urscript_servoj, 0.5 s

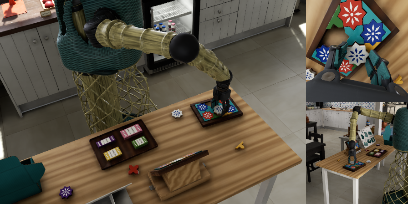R joints 107 26 36 106 -85 -42 13, 678 -132 841, 0 0 -100, 85 -53 0, 63. Torso joints 765. Base. Camera 758 -1415 2134, -25 67 -70, 95 29 -6
servoj([1.8705, 0.4455, 0.6328, 1.8529, -1.4764, -0.7365, 0.2208])
rq_move(112)
set_torso([0.765])
set_base([0.000, 0.000, 0.0000])

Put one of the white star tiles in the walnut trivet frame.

servoj([1.8602, 0.4461, 0.6358, 1.8504, -1.4864, -0.7353, 0.2270])
rq_move(137)
set_torso([0.764])
